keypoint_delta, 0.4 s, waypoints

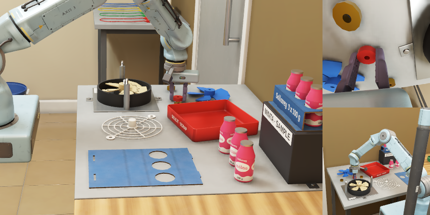R 60 555 1644, -1 100 0, -100 -1 5, 29. Base. Camera 572, 1 34 94, 100 -4 0

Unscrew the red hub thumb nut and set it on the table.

R499502500516500499486500501 B500500500
